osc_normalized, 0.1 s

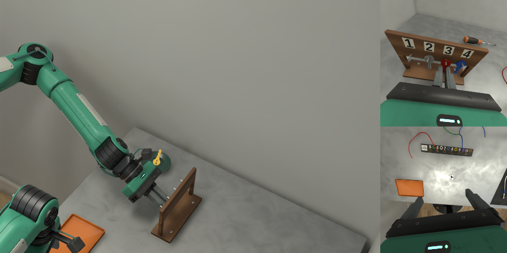R 556 -17 234, 0 0 -100, 0 -100 0, 110. L 738 359 53, 84 -23 -48, -26 -96 0, 7. Base. Camera 952 -682 1438, -12 69 -71, 96 25 8

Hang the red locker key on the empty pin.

[0.000, 0.000, 0.000, 0.000, 0.000, 0.000, -1.00, 0.008, -0.005, -0.003, 0.000, 0.000, 0.000, 1.00, 0.000, 0.000, 0.000]
